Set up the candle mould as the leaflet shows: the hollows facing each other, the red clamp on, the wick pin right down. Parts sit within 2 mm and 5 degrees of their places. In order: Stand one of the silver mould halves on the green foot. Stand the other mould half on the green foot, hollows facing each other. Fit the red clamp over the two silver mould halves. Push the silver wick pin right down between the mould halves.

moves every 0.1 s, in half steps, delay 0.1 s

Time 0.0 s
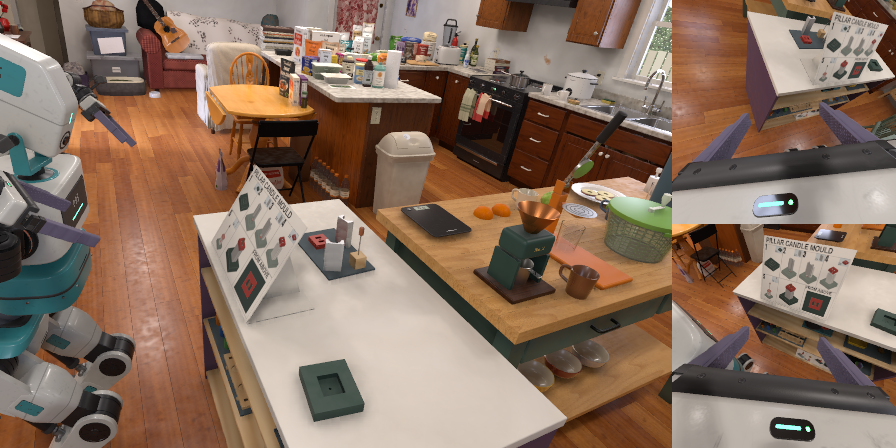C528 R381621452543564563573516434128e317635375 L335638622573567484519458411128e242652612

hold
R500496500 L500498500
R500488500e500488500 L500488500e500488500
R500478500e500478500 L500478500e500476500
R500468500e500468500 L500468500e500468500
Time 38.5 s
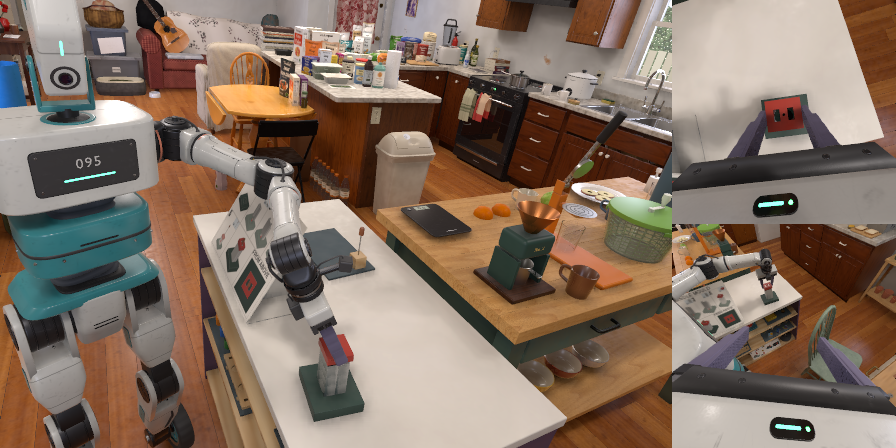C528 R350573401577564497482516403128e250586414 L518667424539591513532500405063e475603488

L498522501
L498522501
L500514500
hold
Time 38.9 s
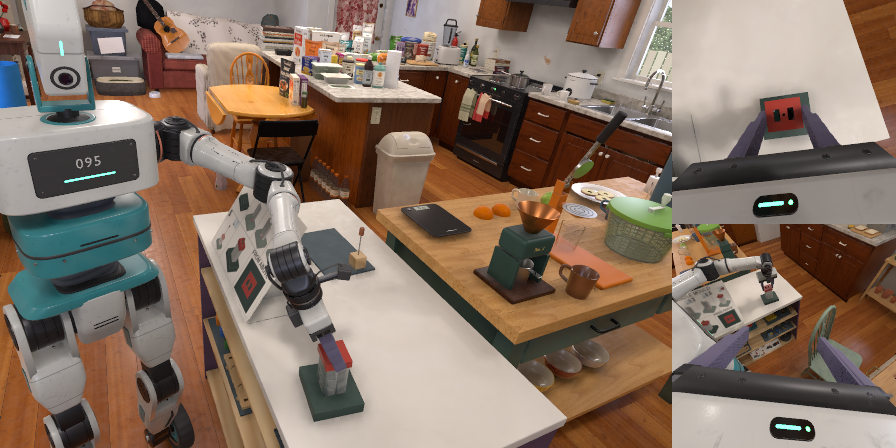C528 R350573401577564497482516403128e250586414 L518671424539591513532500405063e475605488

hold
L500502500500500500520
hold
hold
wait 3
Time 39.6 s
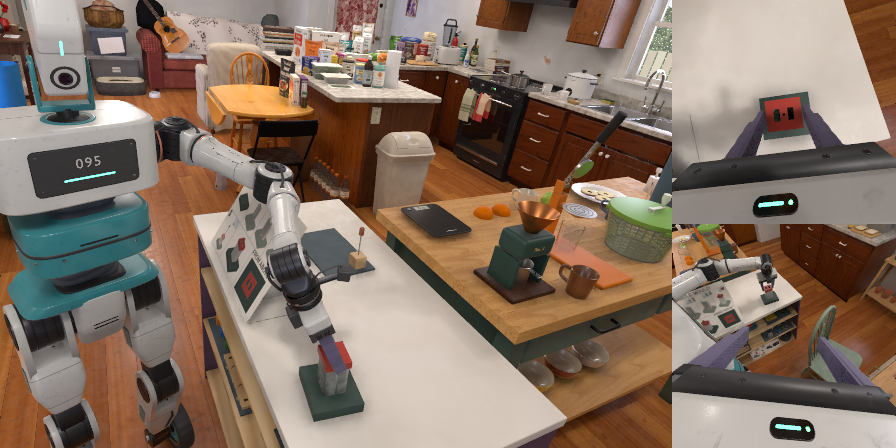C528 R350573401577564497482516403128e250586414 L518672424539591513532500405079e475605488

hold
hold
L504484503
L504470507
L508464521
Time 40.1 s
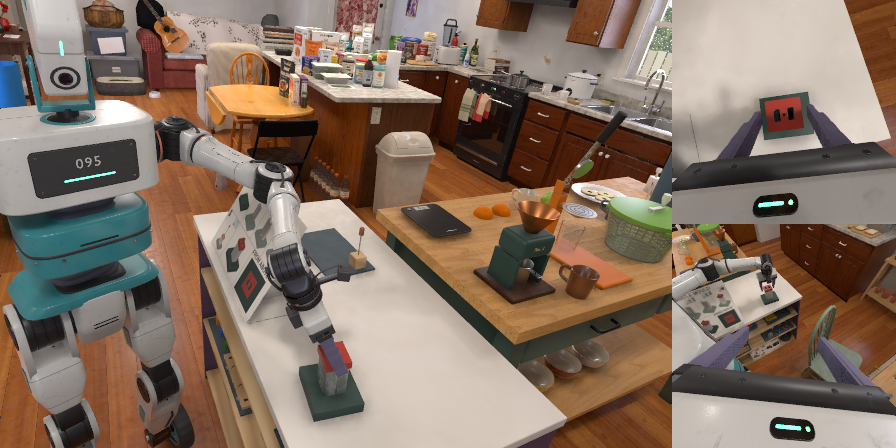C528 R350573401577564497482516403128e250586414 L518671424539591513532500405083e475605488

L514466538
L525468565
L533472586499500503496
L539476597500498504500
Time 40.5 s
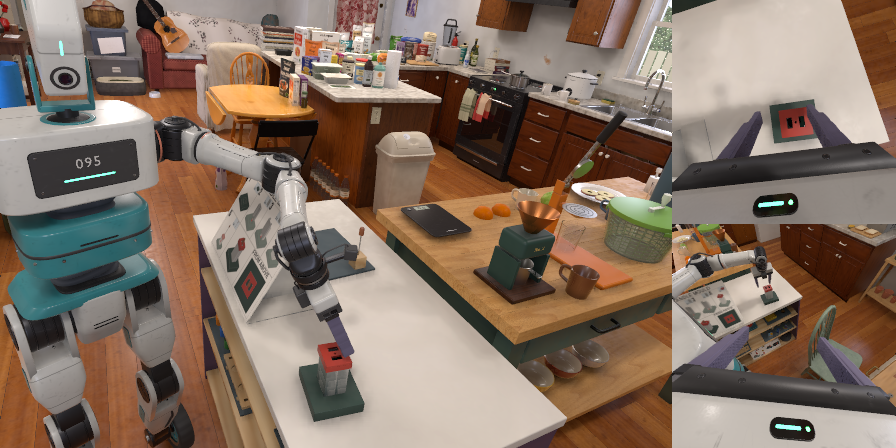C528 R350573401577564497482516403128e250586414 L521663432540591513532500405083e479601498

L538482600500496504491
L531486600500494504500
L526490603498494505496
L523490605498494505500
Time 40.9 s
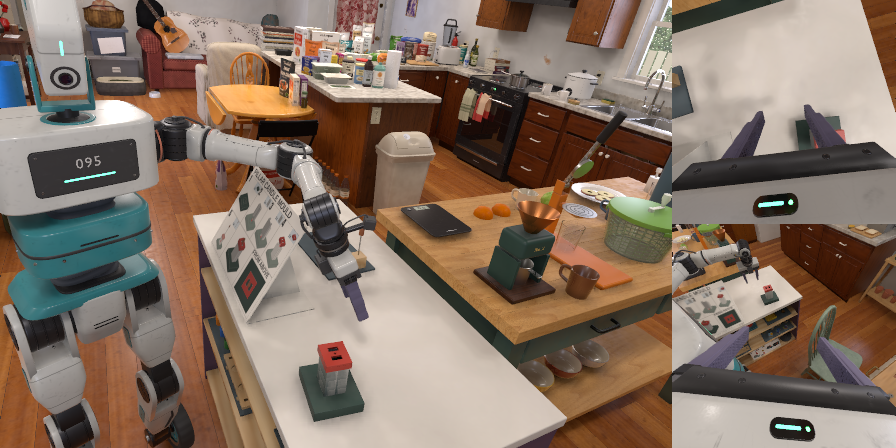C528 R350573401577564497482516403128e250586414 L529659454537592513534500406074e484599518

L519492607499492507495
L516492606499492507500
L513492607500494504495
L510492607500494504500
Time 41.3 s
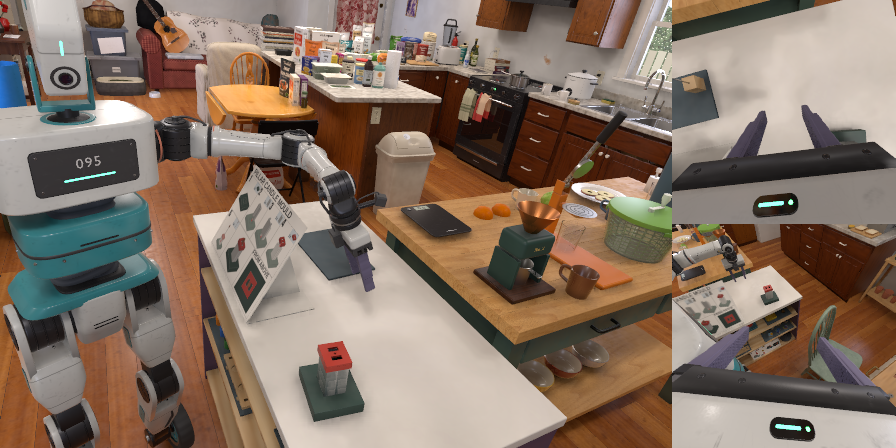C528 R350573401577564497483516403128e250586414 L534657477532594513539499408065e484599538

L508492607498494505495
L508494607498494505500
L506494608498494505495
L503494606498494505500
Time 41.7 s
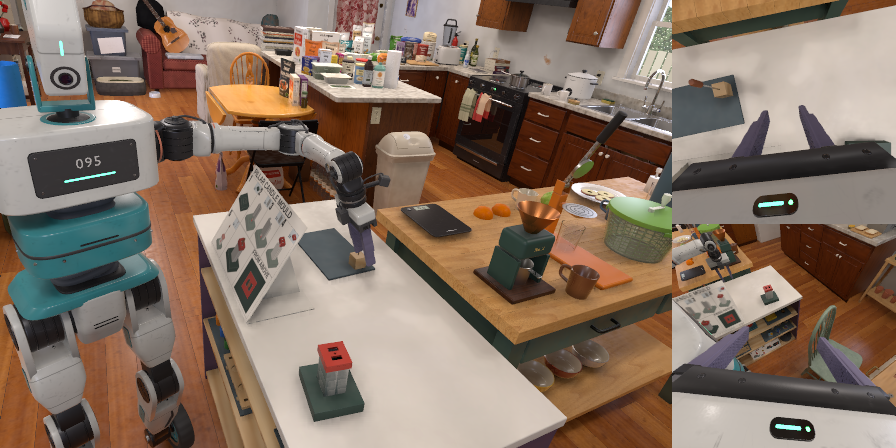C528 R350573401577564497482516403128e250586414 L536655501529595513542499409055e478598557

L504496607498492505496
L504498607498492505500
L504498607498494505496
L503498606498496505500
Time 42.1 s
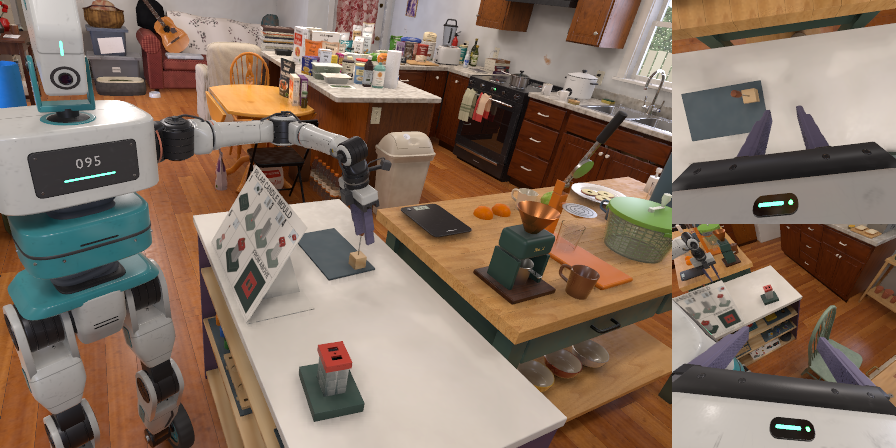C528 R350573401577564497482516403128e250586414 L536654525524596512547499412046e470597572

L504500603500496504500
L504506585501496502500
L504510563
L502510535
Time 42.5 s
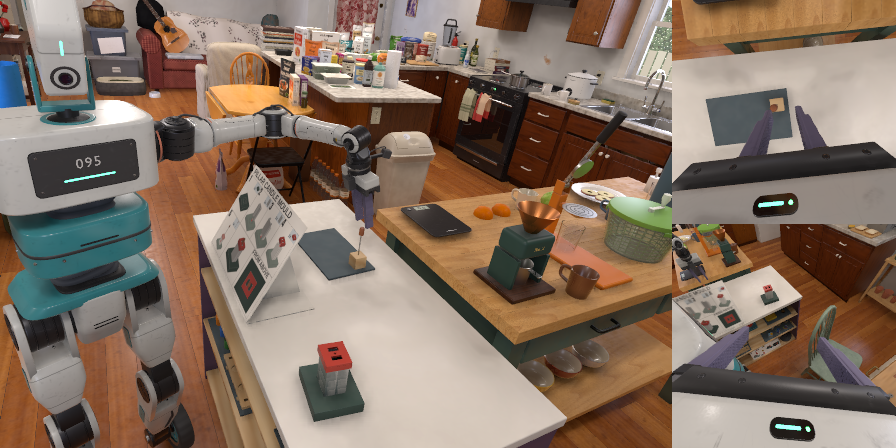C528 R350573401577564497482516403128e250586414 L537654546521597512550500413042e462596581

L501506515500500500500
L502504504
L500502500
hold
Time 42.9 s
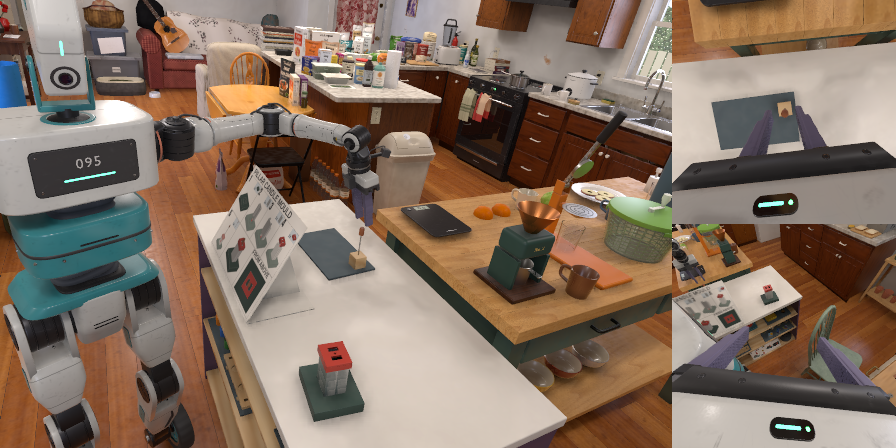C528 R350573401577564497482516403128e250586414 L537656551521597512550500413042e460595583

L500500500
hold
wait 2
L497522499
L496542500
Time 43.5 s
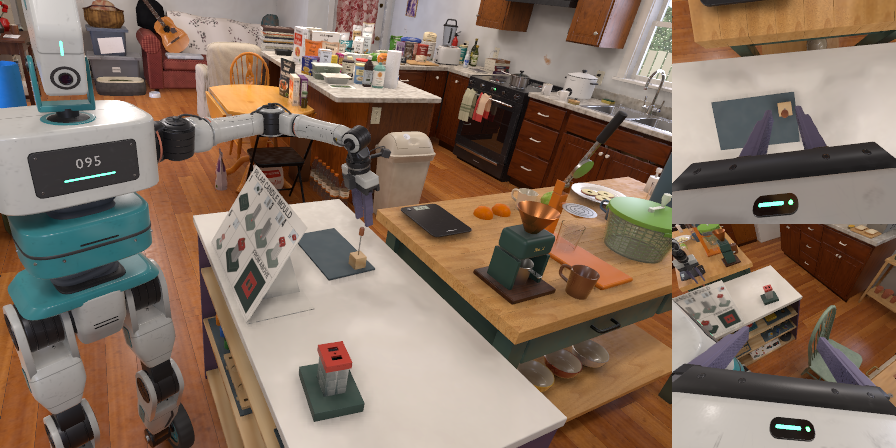C528 R350573401577564497482516403128e250586414 L537656551521597512550500413042e460595583

L498548501
L500540500
L500524500
hold
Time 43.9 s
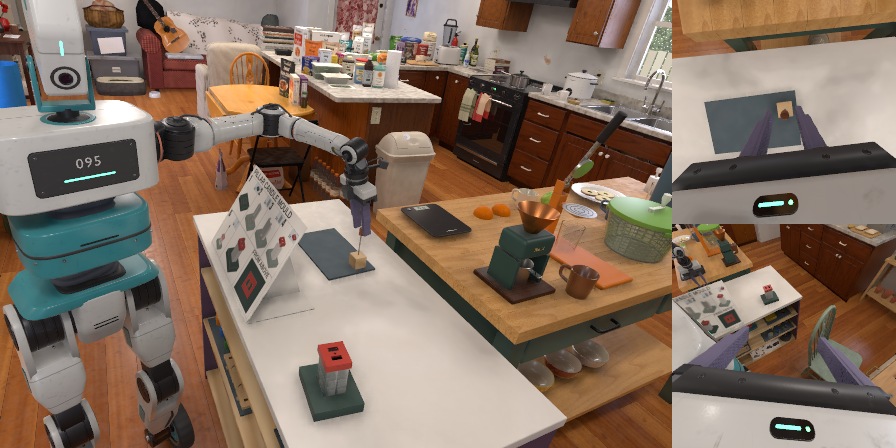C528 R350573401577564497482516403128e250586414 L537665551521597512550500413042e459595583

hold
L500498500500500500460
L500500500500500500460
L500500500500500500460
hold
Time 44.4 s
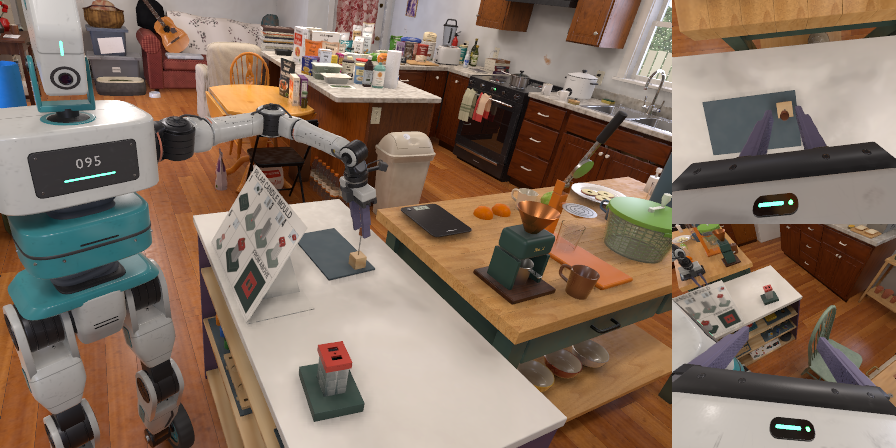C528 R350573401577564497482516403128e250586414 L537666551521597512550500413042e459595583

L500500500500500500470
hold
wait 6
L501498502498500501500
L504494503496500502500
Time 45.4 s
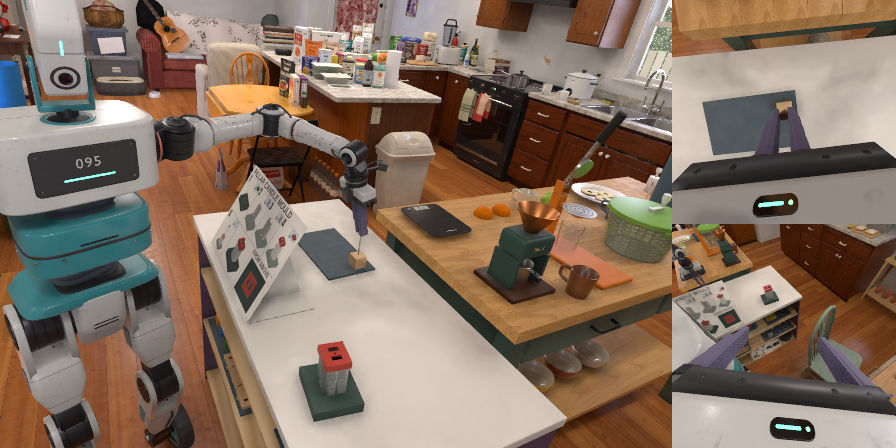C528 R350573401577564497482516403128e250586414 L537666551521597512550500413015e459595583

L504484503
L500472500
L500460500
L500454500
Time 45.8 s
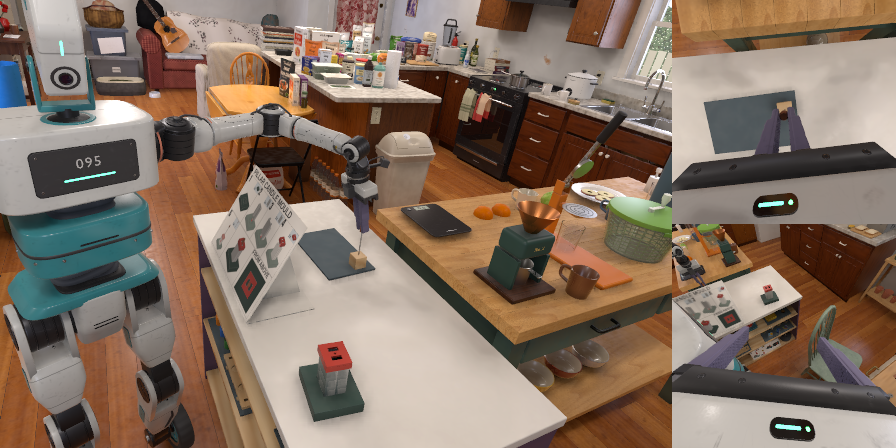C528 R350573401577564497482516403128e250586414 L537663551520597510550499413015e459595584

L500462500
L500474500
L500488500
L500496500
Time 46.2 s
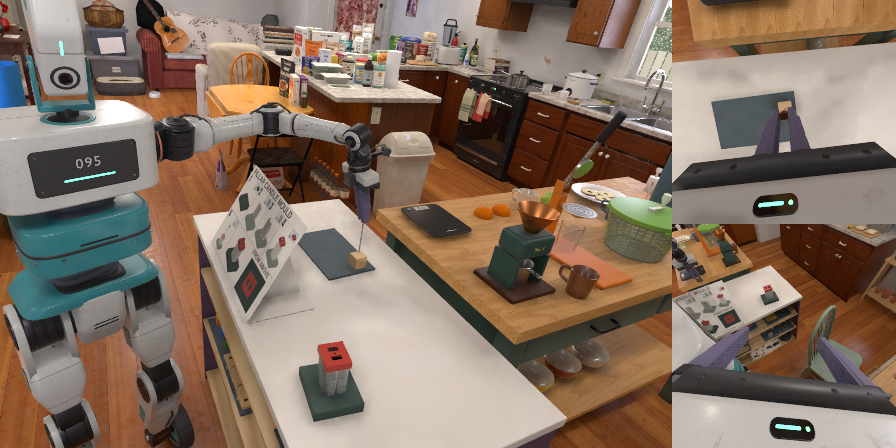C528 R350573401577564497482516403128e250586414 L537655551520597510550499413015e459595583

hold
hold
L502496472500502500500
L502490441500504500500
L501486415502512499500
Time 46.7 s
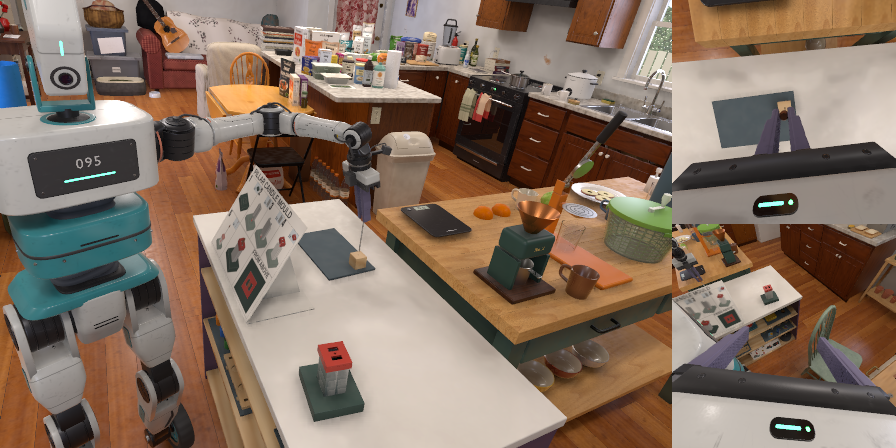C528 R350573401577564497482516403128e250586414 L537654549520597510550499413015e460595582

L498484401500522500500
L492484397500528500500
L489482396498532501500
L485484396498532501500
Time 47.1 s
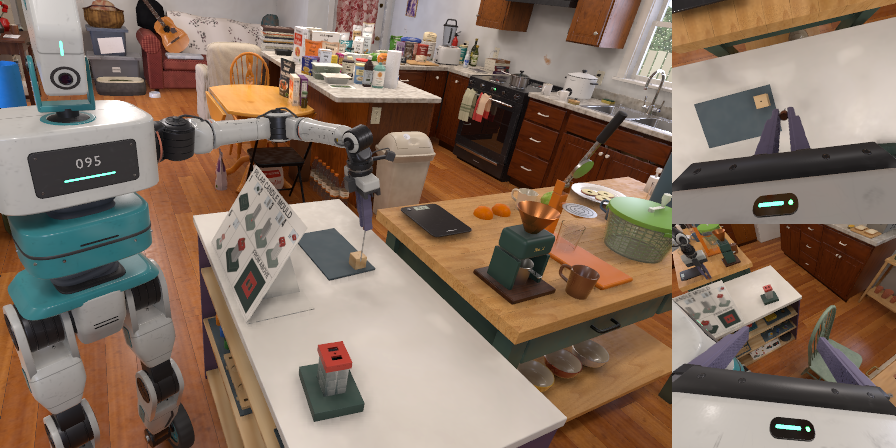C528 R350573401577564497482516403128e250586414 L537650529522597508536499407015e468597574

L485484396500532500500
L485484396499532498500
L482484395497532499500
L482482395498532501500e532496442
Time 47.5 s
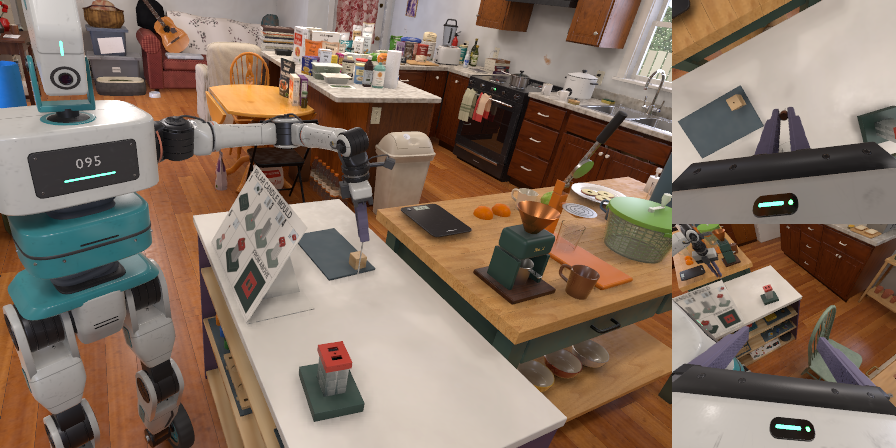C528 R350573401577564497482516403128e250586414 L533646503523597501510499400015e476598561

L483482397500532500500e529494437
L481484398500532500500e526494434
L480484396500534500500
L480484396499534498500
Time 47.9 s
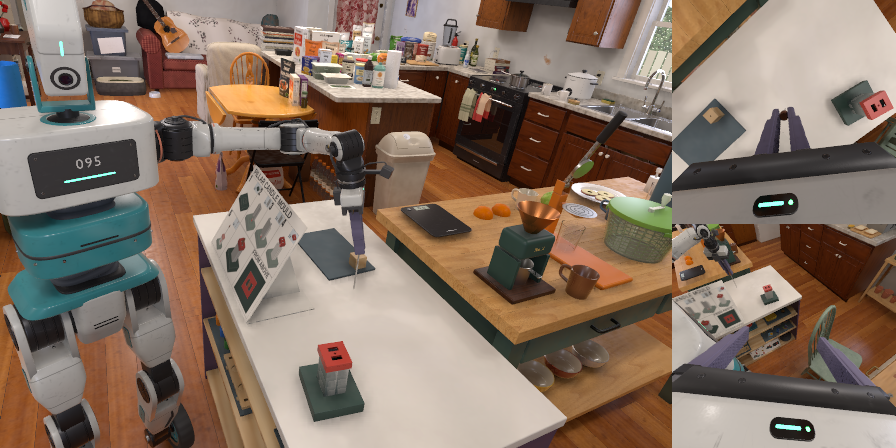C528 R350573401577564497482516403128e250586414 L530643483523597496488499401015e481597550

L480484396497532499500
L480484396498532501500
L480486396500532500500
L480486396499532498500
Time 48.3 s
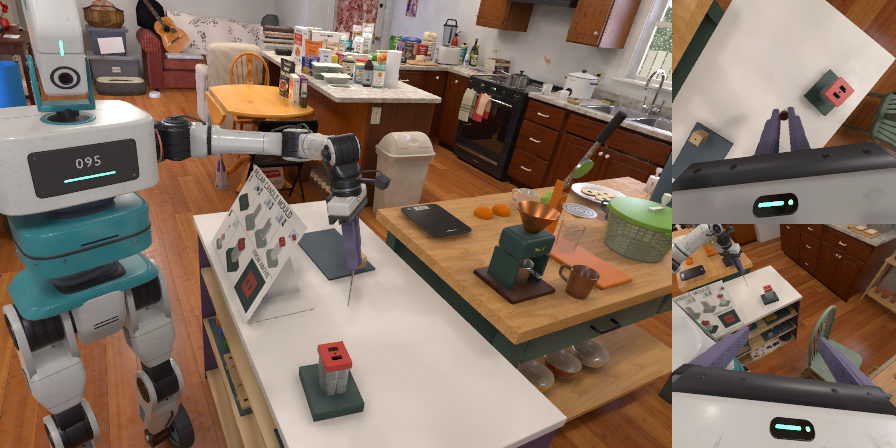C528 R350573401577564497482516403128e250586414 L525639458520597490461499408015e485595529

L481486398499532498500
L481490398499528498500
L480492401497522499500
L484496418497514499500
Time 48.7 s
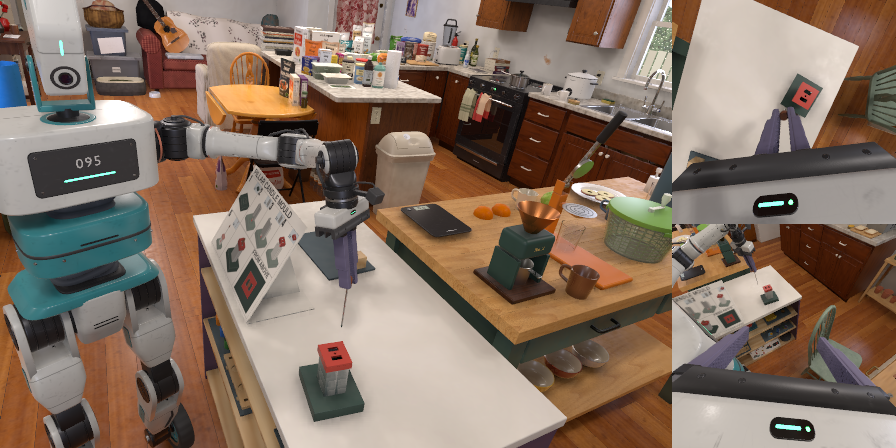C528 R350573401577564497482516403128e250586414 L521637438518597486443499418015e484593514

L489500441499506498500
L494504465
L498504483
L499504494
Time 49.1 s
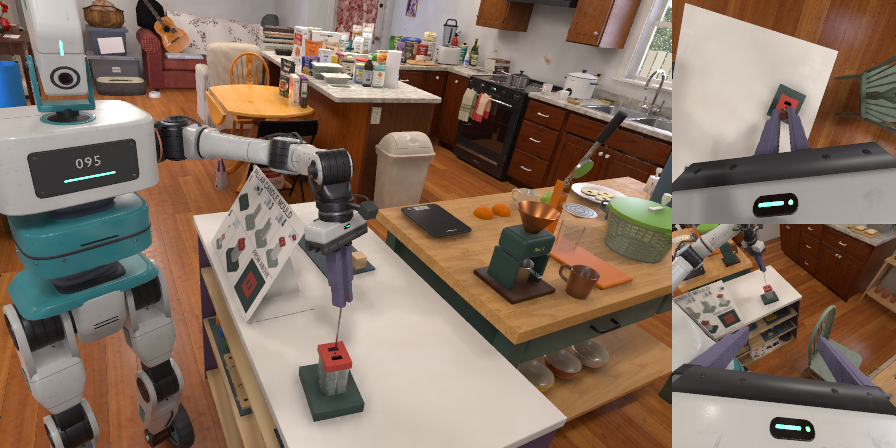C528 R350573401577564497482516403128e250586414 L518637424518597485438499422015e481592502

hold
hold
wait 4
L501504502
L499510503502500499500
